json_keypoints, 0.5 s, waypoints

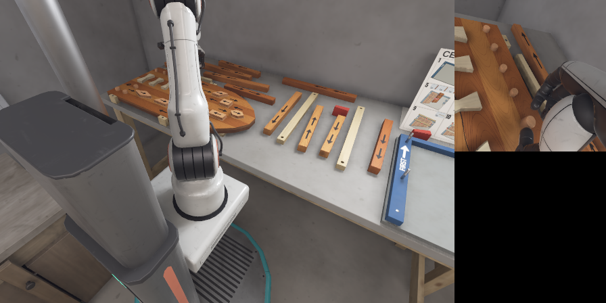R 539 435 909, 0 0 -100, 77 64 0, 21, tips 24 37 155, 24 96 156, 9 62 105, -14 57 94, -30 56 85. Base. Camera -234 -299 1409, 60 41 -69, 55 -83 -1
{"arm": {"points": [538.6, 434.8, 1029.2, 523.5, 421.5, 909.2, 554.7, 447.7, 909.3], "thumb": [24.1, 36.9, 155.0], "index": [23.8, 96.1, 156.4], "middle": [9.0, 61.7, 105.4], "ring": [-13.7, 56.9, 93.6], "little": [-30.3, 55.8, 84.9]}, "base": [0.0, 0.0, 0.000]}

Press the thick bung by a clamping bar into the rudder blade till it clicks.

{"arm": {"points": [536.3, 437.3, 1039.6, 523.3, 422.0, 919.6, 554.4, 448.0, 919.7], "thumb": [24.1, 37.0, 155.0], "index": [23.6, 95.9, 156.3], "middle": [9.0, 61.9, 105.6], "ring": [-13.8, 56.5, 93.8], "little": [-30.1, 55.8, 85.0]}}
